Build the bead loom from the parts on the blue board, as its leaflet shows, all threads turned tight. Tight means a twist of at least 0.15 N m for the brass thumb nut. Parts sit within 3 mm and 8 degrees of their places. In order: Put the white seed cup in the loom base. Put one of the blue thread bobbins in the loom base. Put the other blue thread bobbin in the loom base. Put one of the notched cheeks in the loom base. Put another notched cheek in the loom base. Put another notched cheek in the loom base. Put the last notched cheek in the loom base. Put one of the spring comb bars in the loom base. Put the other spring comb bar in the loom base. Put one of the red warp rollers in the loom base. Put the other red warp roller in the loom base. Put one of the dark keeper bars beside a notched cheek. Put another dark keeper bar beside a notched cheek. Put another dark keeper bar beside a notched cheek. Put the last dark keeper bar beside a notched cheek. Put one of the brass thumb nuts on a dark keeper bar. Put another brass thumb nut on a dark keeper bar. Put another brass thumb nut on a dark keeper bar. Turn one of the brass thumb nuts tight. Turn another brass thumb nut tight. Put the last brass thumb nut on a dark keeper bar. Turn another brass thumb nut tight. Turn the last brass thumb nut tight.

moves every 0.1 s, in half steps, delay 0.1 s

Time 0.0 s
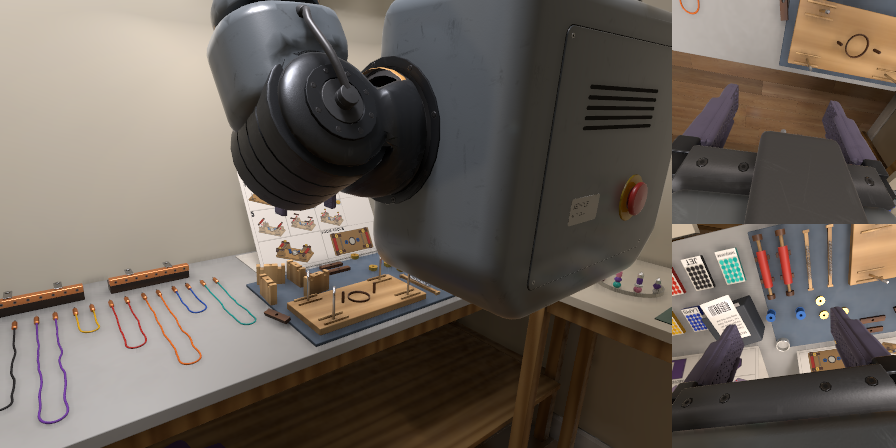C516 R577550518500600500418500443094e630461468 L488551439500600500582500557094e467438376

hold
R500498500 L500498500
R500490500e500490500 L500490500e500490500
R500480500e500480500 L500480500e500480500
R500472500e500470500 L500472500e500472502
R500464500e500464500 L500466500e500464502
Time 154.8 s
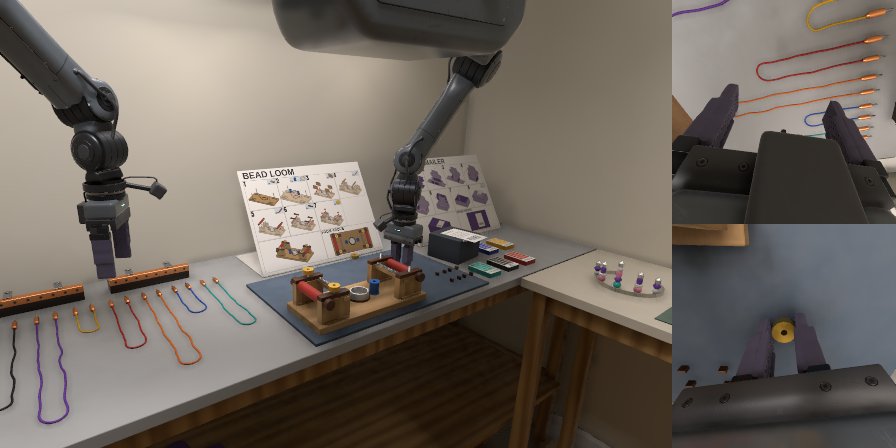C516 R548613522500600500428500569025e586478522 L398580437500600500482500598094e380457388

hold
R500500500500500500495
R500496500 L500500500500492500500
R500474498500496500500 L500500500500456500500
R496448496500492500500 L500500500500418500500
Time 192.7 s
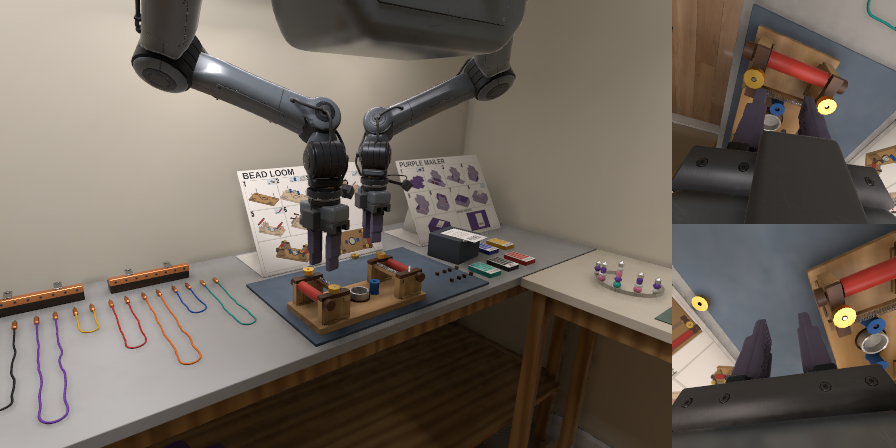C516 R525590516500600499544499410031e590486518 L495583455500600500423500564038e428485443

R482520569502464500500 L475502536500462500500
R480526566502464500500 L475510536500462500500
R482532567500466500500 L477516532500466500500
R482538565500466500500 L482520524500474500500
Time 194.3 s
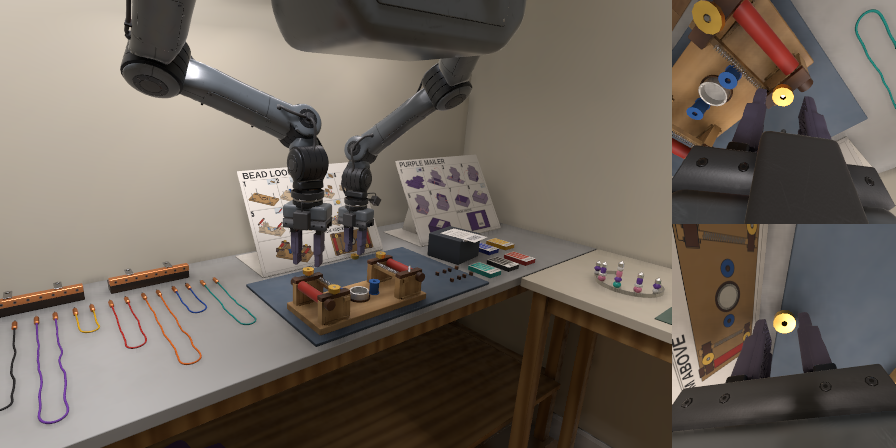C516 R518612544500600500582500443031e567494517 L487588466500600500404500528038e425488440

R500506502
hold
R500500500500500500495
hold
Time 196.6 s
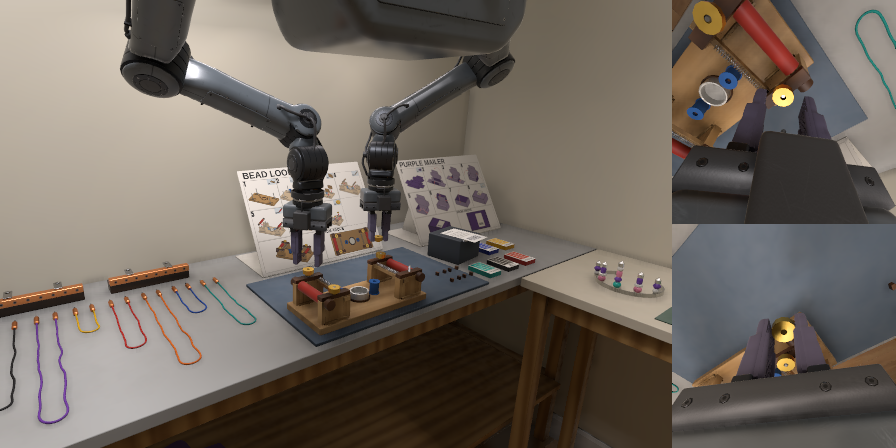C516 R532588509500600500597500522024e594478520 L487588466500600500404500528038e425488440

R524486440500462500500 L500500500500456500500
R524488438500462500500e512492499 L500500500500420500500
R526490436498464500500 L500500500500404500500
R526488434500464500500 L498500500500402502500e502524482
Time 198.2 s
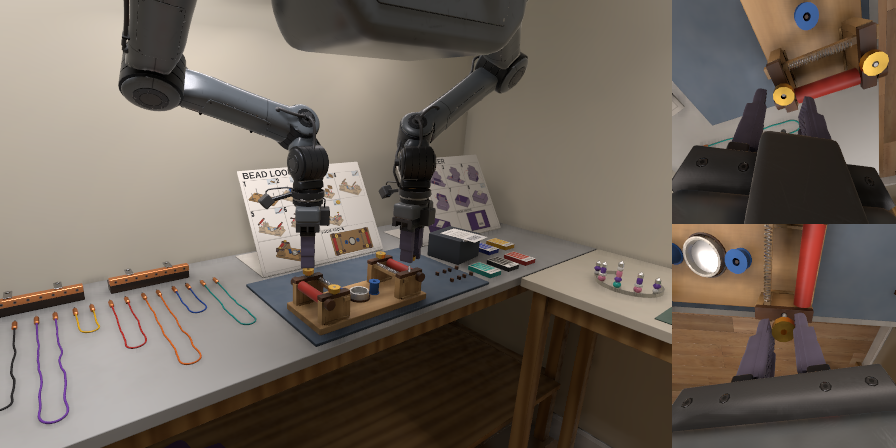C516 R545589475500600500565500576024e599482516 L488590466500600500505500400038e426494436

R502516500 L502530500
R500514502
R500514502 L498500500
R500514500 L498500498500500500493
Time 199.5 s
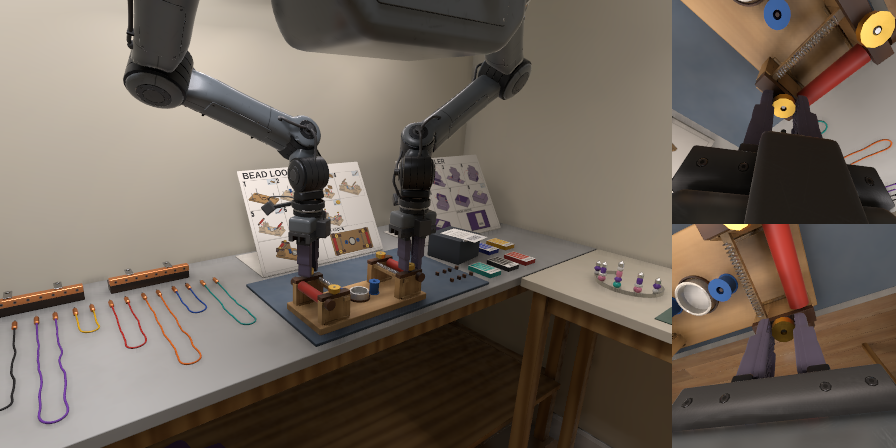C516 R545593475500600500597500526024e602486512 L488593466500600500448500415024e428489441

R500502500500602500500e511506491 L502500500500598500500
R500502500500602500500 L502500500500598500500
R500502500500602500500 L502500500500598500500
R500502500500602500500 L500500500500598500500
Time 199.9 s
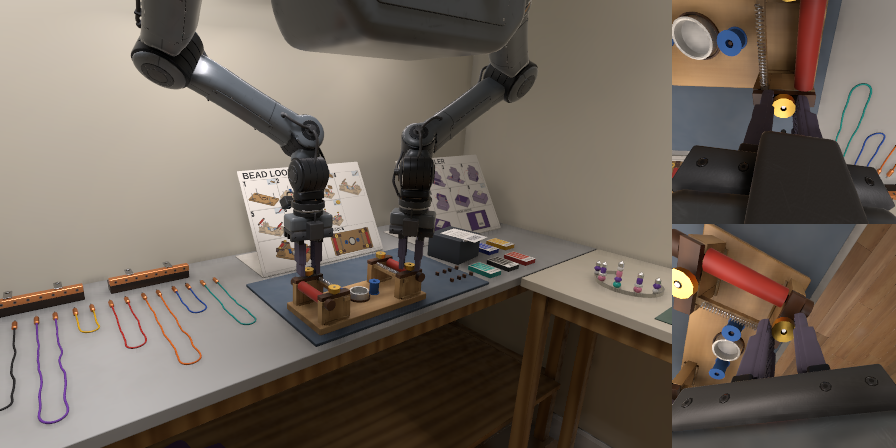C516 R545593475500600500587500451024e604488510 L488593466500600500404500473024e430481446

R500502500500602500500 L500500500500600500500e511480515
R500502500500600500500 L500500500500600500500e502498502
R502502500500600500500 L500500500500598500500e500504498
R502502500500602500500 L500500500500598500500e500498500
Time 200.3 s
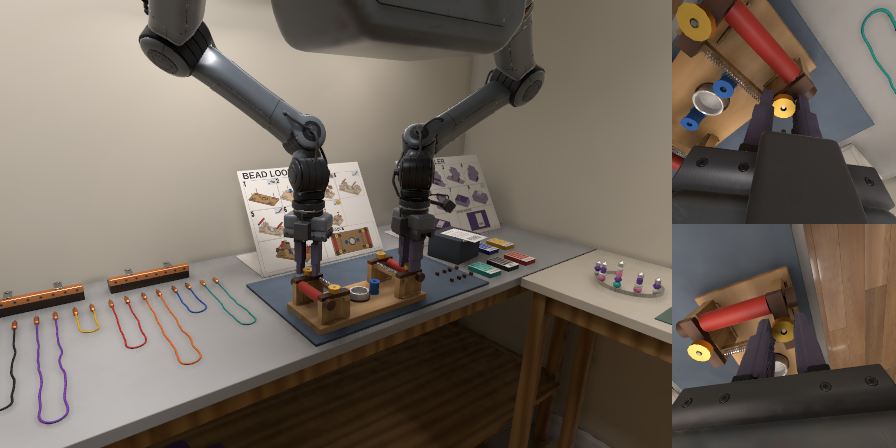C516 R545593475500600500529500404024e607489507 L488593466500600500412500547024e431479448

R502502500500602500500 L500500500500598500500e500500500
R502502500500600500500 L500500500500598500500e500500500
R502502500500600500500 L500500500500598500500e502498502
R502502500500600500500 L500500500500600500500e502498502
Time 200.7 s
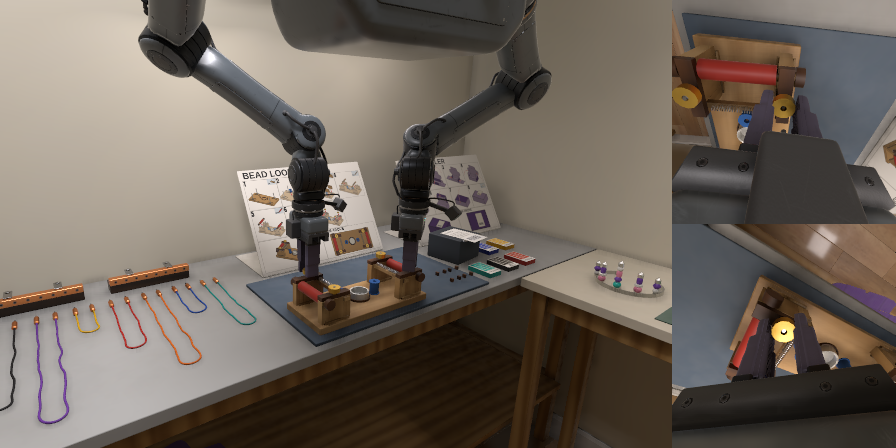C516 R545594475500600500454500411024e609491504 L488593466500600500468500595024e432479448

R500502500500600500500 L500500502500600500500e498502498
R500502498500600500500 L500500502500598500500
R500502498500594500510e505506490 L500500502500592500510
R500502498498556500507 L500500502500556500507
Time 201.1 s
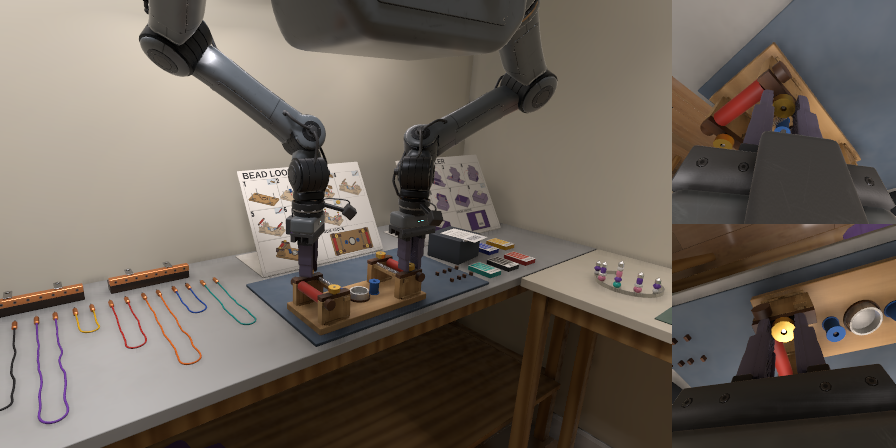C516 R545594475500600500405500467024e611493501 L488594466500600500541500591024e433476450

R500502498498508500500 L500500502500508500500
R500500500500454500500 L500500502500454500500
R500498500500414500500 L500500498500412500500
R500500500500396500500 L500500498500396500500
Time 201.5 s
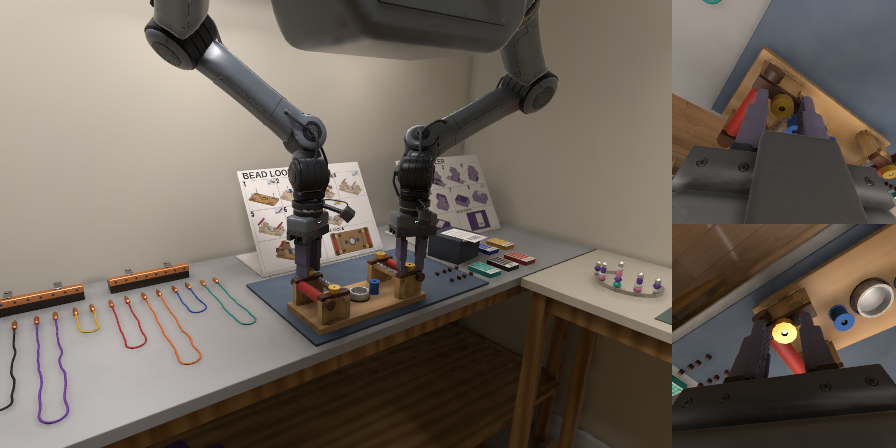C516 R545594475500600500409500459031e610492502 L488593466500600500533500594031e432478448

R500500500500392500500 L500500500500392500500
R500500500500392500500e488490517 L500500500500392500500
R500500500500394500500 L500500500500394500500
R498500500500394500500 L500500500500394502500
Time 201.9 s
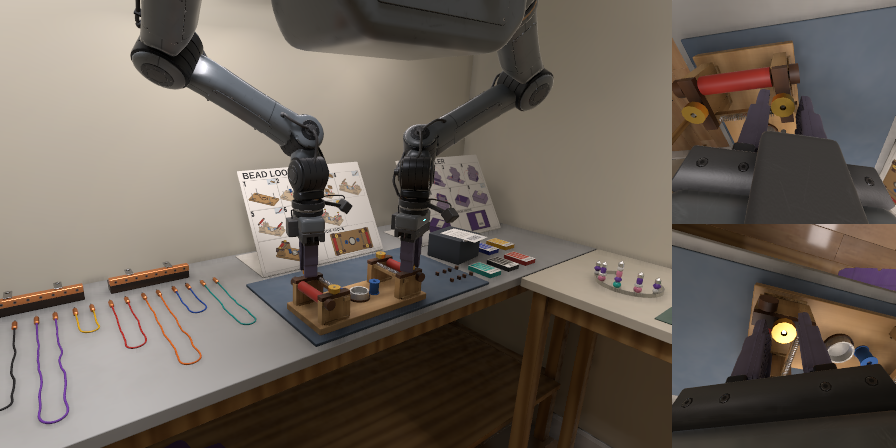C516 R545594475500600500467500405031e608490505 L488593466500600500453500588031e428487442

R500500500500392500500 L500500500500394502500
R500500500500392500500e488490517 L500502500500394500500
R500500500500394500500 L500502500500394500500
R498500500500394500500 L500500500502394500500
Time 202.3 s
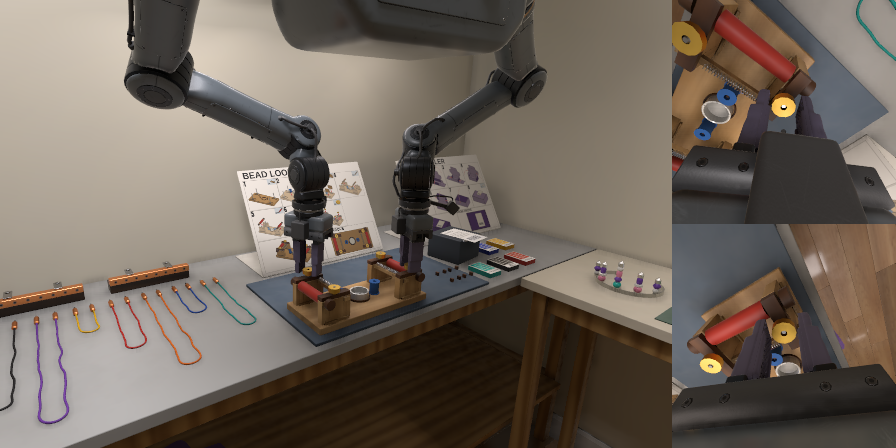C516 R545594475500600500547500412031e606488508 L488594466500600500404500526031e427496435

R502500500500392500500 L500500500502392500500
R500500500500392500500e487488515 L500500500500392500500
R500498500500394500500 L500500500500394500500
R500500500500394500500 L500500500500394500500e505516486
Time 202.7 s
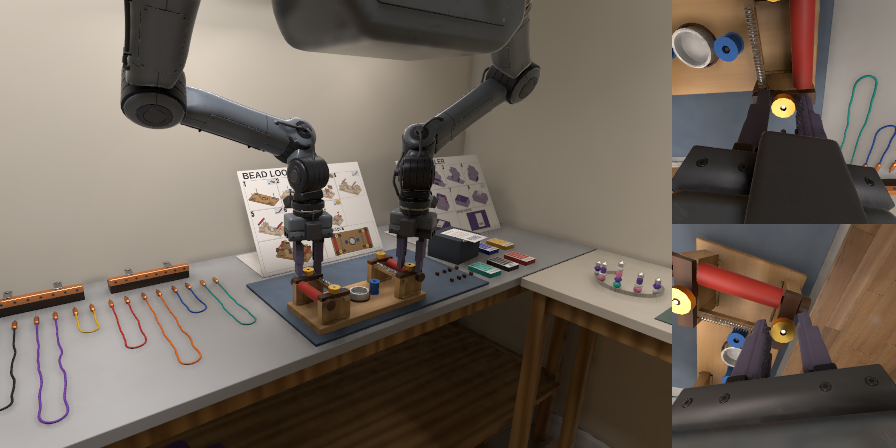C516 R545594475500600500597500474031e603486511 L488593466500600500415500447031e427503429

R500500498500392500500 L500502498500392500500e502504500
R500500502500392500500 L502500502500392500500e502504498
R500500500500394500500 L500500500500394500500e502502500
R500500500500394500500 L500500500500394500500e500496504
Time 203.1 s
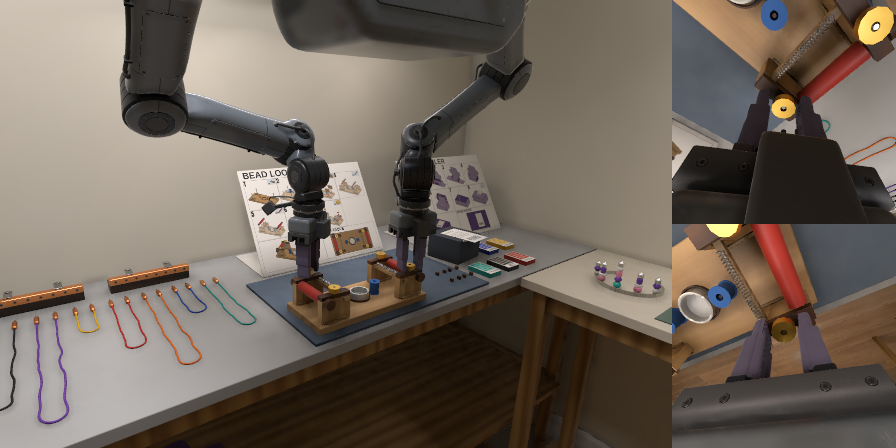C516 R545594475500600500585500553031e600484514 L488593466500600500481500402031e428504428

R500498500500394500500 L500500500500394500500e502502498
R500498500500392500500 L500500500500392500500e502502498
R500500500500392500500 L500500498500392500500e500496504
R500500500500394500500 L500500500500394500500e500500500
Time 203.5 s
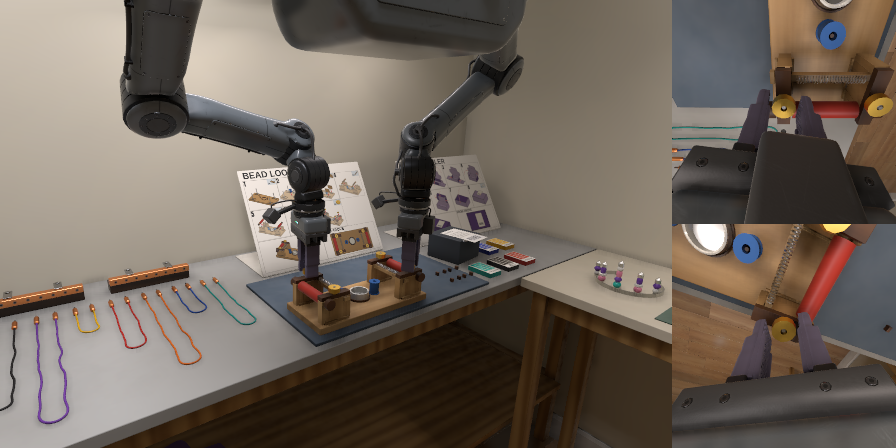C516 R545593475500600500519500598031e595482517 L488594466500600500559500419031e428503428

R500500500500394500500 L500500502500394498500e500502498
R500500500500392500500e489496507 L500500500500392500500e500498502
R498500500500392500493 L500500500500392500493e502502500
R502500500500394500500 L502500500500392500500
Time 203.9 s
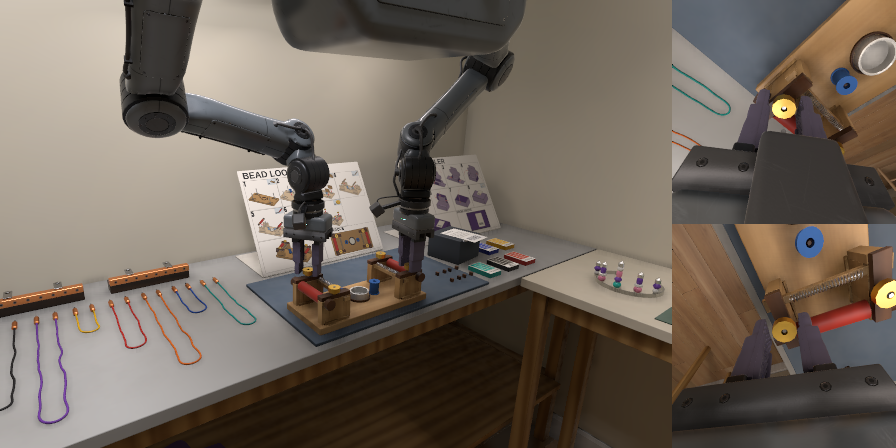C516 R545593475500600500441500581031e592480520 L488593466500600500599501487031e428504428

R498500502500402500500 L498500498500400500500
R500500500500438498500 L500500500500440500500
R500500500500478500493 L500500500500480500500
L500500502500496500495
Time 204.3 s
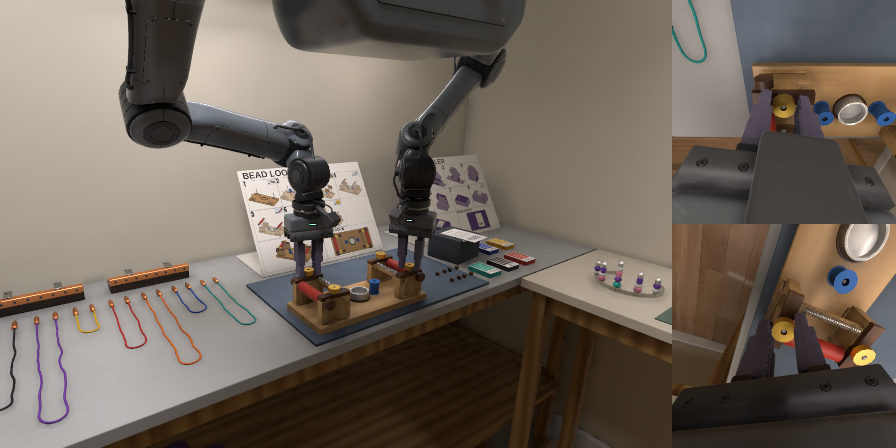C516 R545593475500600500406500535025e589478522 L488593466500600500590500544025e429508425

hold
R500500500500500500495
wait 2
R500500500500546500500 L500500502500546500500e493484513
R500502500500590500500 L500500502500590500500
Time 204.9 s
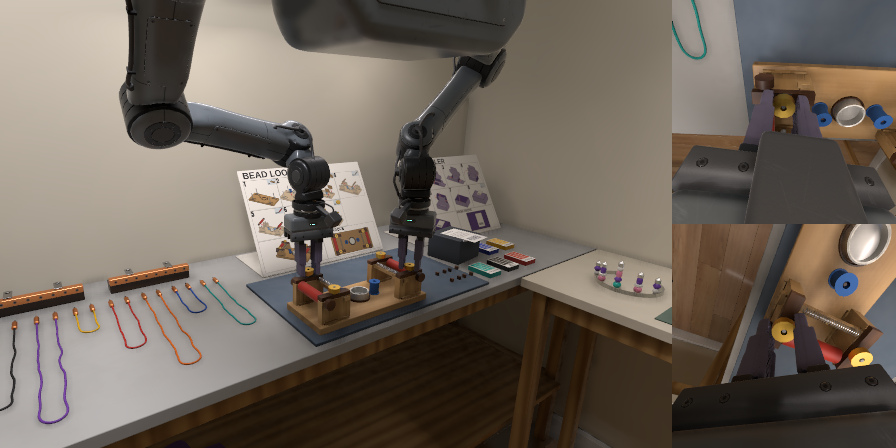C516 R545593475500600500408500539024e590479521 L488593466500600500592500540024e429506426

R500502500500604500500 L500500502500604500500
R500502500500606500500 L500500502500604500500e491468527
R500502500500608500500 L500500502500606500500
R500502500500606500500 L500500502500606500500
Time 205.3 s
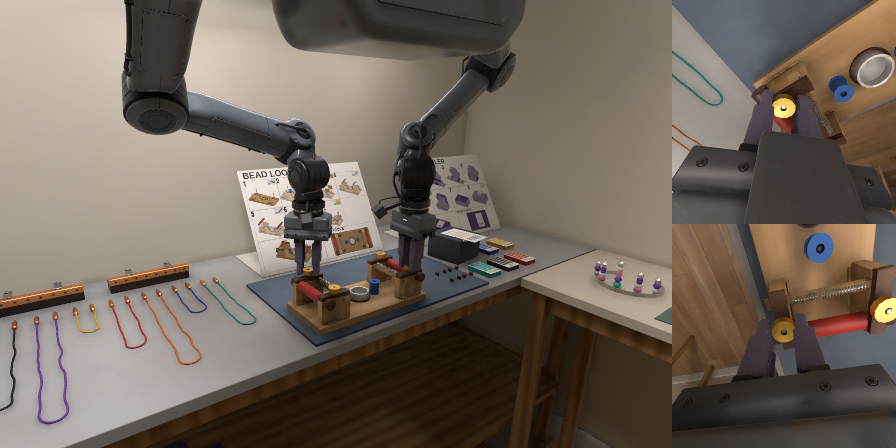C516 R545593475500600500464500593024e595482517 L488594466500600500593500464024e427500432

R500502500500606500500 L500500502500606500500e497464530
R500502500500606500500 L502500502500606500500
R500502500500606500500 L502500502500606500500
R500502500500606500500e515508489 L502500502502606498500e503462528
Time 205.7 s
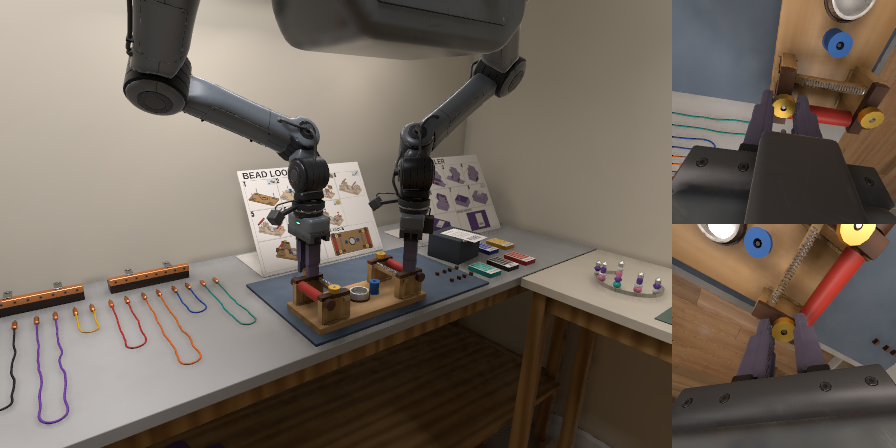C516 R545593475500600500543500590024e600485514 L488594466500600499539500408024e428492438

R500500500500606500500 L502500500502606498500
R500500500500606500500 L502500500500606500500
R500500500500606500500 L502500500500604500500
R500500500500606500500 L502500500500604500500e517458532
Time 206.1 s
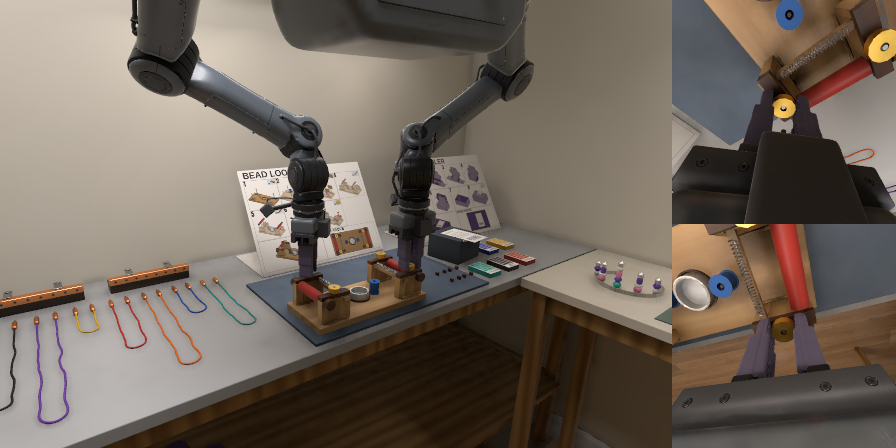C516 R545593475500600500595500531024e603487511 L488594466500600500460500408024e429484444

R500500500500606500500e511506491 L502500500500604500500
R500500500500606500500 L502500500500604500500e507480513
R500500500500606500500 L500500500500604500500e498500500
R500500500500606500500 L500500500500604500500e498504498
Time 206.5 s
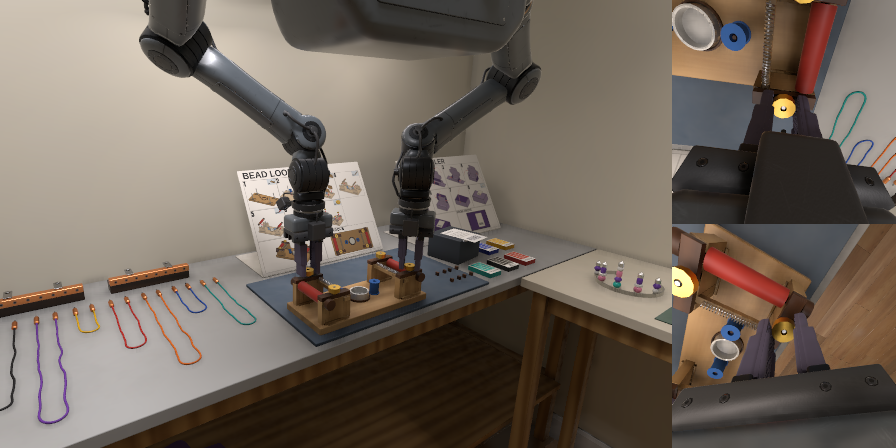C516 R545594475500600500588500453024e606488508 L488594466500600500407500464024e432479448

R500500500500606500500 L500500500500606500500e500498500
R500500500500606500500 L500500500500606500500e498496500
R500500500500604500500 L500498500500604500500e498500500
R500500500500604500500 L500498500500604500500e498502498
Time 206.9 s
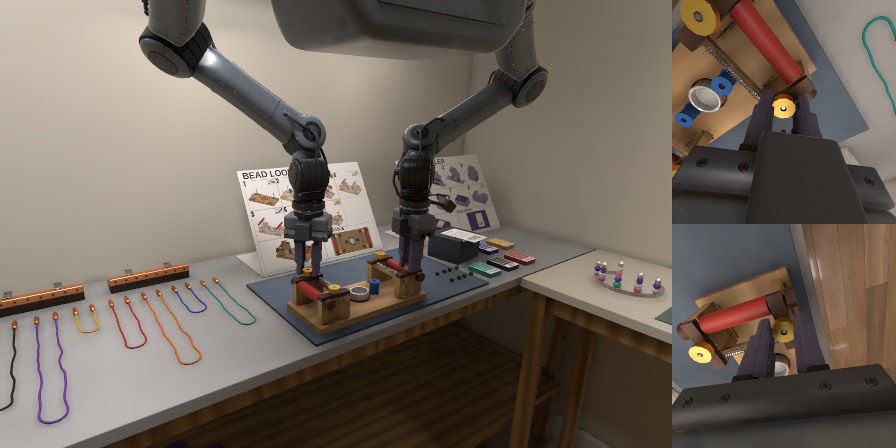C516 R545594475500600500526500404024e608490505 L488594466500600500409500542024e432479448

R500500500500606500500 L500498500500604500500e500498500
R500500500500606500500 L500498500500604500500e502496502
R500500500500606500500 L500498500500606500500e500498502
R500500500500606500500 L500498502500606500500e498500500
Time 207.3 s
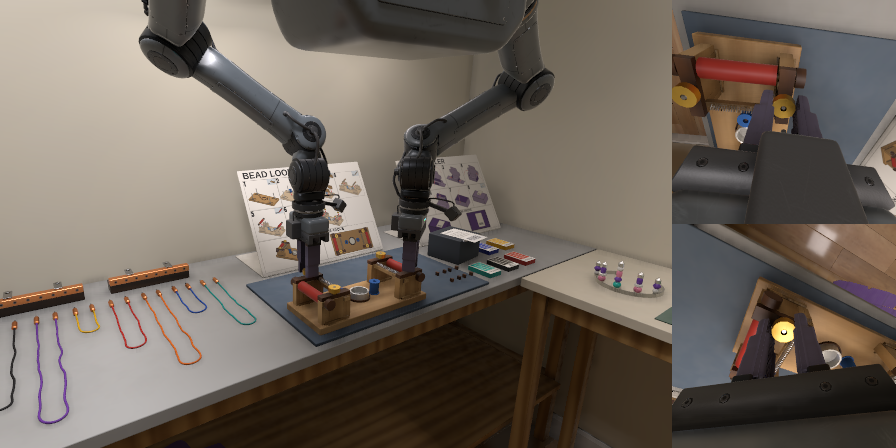C516 R545594475500600500449500414024e610492502 L488594466500600500467500594024e432479448

R500500500500606500500 L500498502500604500500e504492504
R500500500500598500510 L500498502500596500510
R500500500500560500507 L500498502500558500507
R500500500500510500500 L500498502500510500500
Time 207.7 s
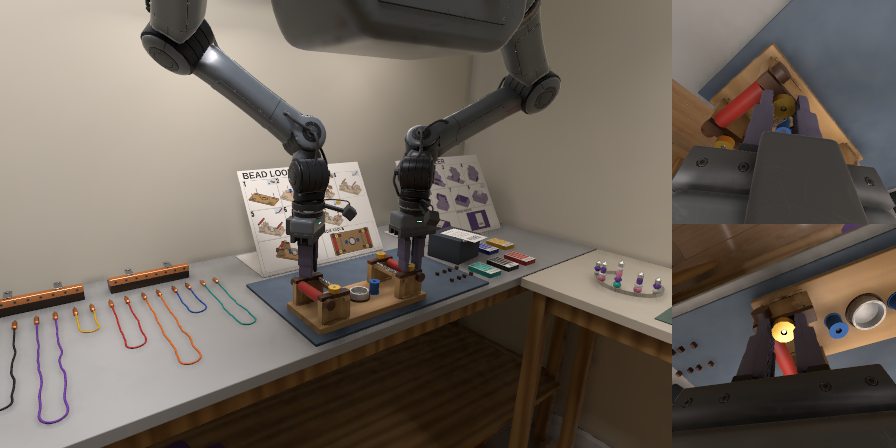C516 R545594475500600500404500471024e612493500 L488594466500600500539500592025e433476450

R500500500500454500500 L500500500500456500500
R500500500500412500500 L500500498500414500500
R500500500500396500500 L500500498500396500500
R500500500500394500500e486492519 L500500500500392500500
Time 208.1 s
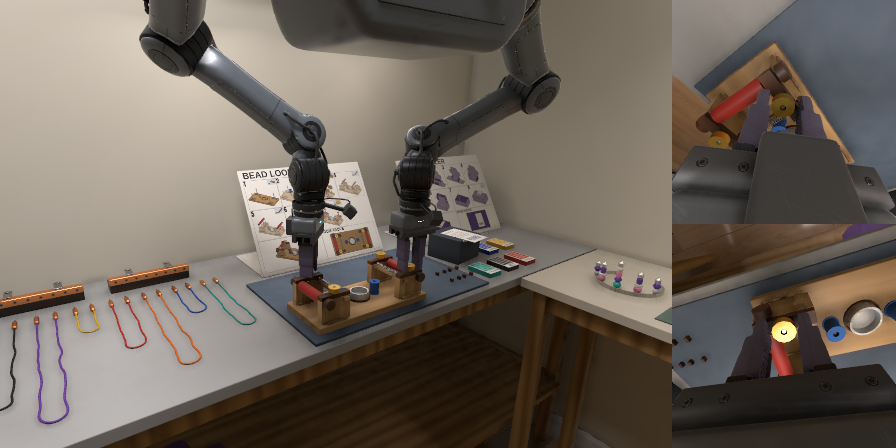C516 R545594475500600500424500435031e611492501 L488593466500600500498500600031e430482446

R500500500500394500500 L500502500500392500500
R500500500500392500500 L498502500500394500500
R502500498500392500500 L500500500500394500500
R500500500500394500500 L500500500500392500500
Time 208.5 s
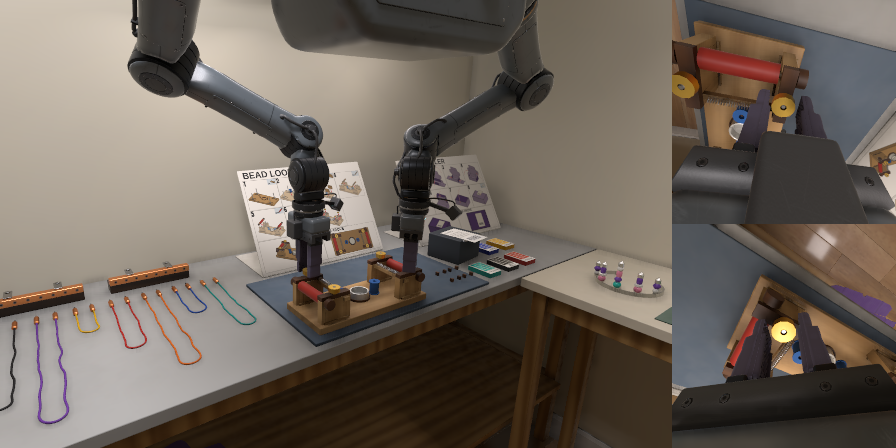C516 R545594475500600500496500400031e609490505 L488594466500600500425500567031e427491439

R500500502500394500500e484490517 L500500500500392500500
R500500500500392500500 L498500498500394500500
R500500500500392500500 L500500500500394500500
R500500498500394500500 L502502500500394500500
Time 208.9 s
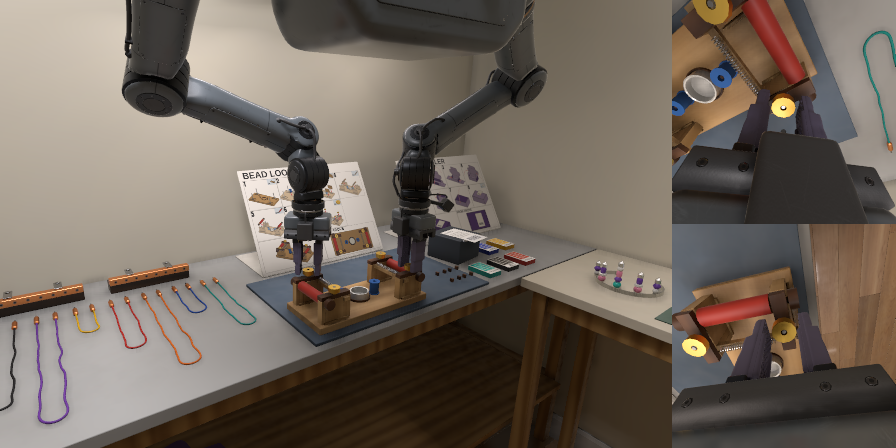C516 R545594475500600500570500429031e606489508 L488593466500600500400500491031e427498433

R500500500500394500500 L502500500500394500500
R500500500500392500500e484490517 L500500498500394500500e506526476
R500500500500392500500 L498500500500392500500e503512488
R500498502500394500500 L500500502500392500500e502502498
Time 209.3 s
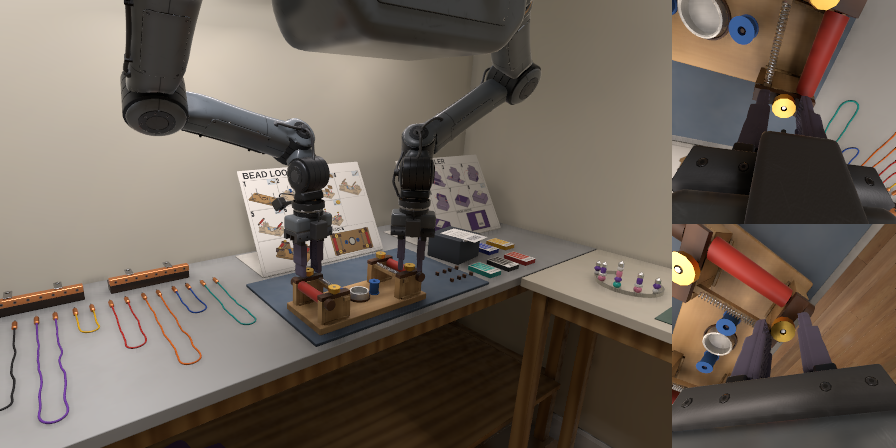C516 R545594475500600500600500503031e603487511 L488594466500600500439500421031e428504428

R500500500500394502500 L500500500500394500500e502500502
R500500498500392502500 L502500498500394500500e502500502
R500500500500392500500 L500500500500394500500e502500502
R498500500500394500500 L500500500500392500500e502500500
